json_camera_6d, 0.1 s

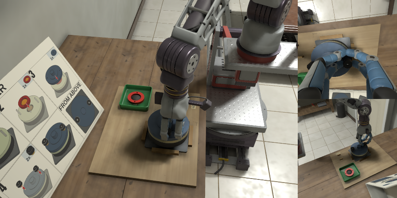R 69 92 840, 1 74 67, -23 66 -72, 0, tips 18 -8 142, 18 4 141, -18 18 146, -18 -17 146. Base. Camera 720, 0 -74 -67
{"arm": {"position": [0.069, 0.092, 0.840], "rotation": [0.973, 0.148, -0.178, -0.231, 0.658, -0.717], "gripper": 0.000, "thumb": [0.018, -0.008, 0.142], "index": [0.018, 0.004, 0.141], "middle": [-0.018, 0.018, 0.146], "ring": [-0.018, -0.017, 0.146]}, "base": [0.000, 0.000, 0.000]}

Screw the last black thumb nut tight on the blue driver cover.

{"arm": {"position": [0.066, 0.096, 0.836], "rotation": [0.822, 0.378, -0.427, -0.570, 0.559, -0.602], "gripper": 0.013, "thumb": [0.018, -0.017, 0.145], "index": [0.018, 0.015, 0.145], "middle": [-0.018, 0.012, 0.145], "ring": [-0.018, -0.013, 0.145]}, "base": [0.000, 0.000, 0.000]}
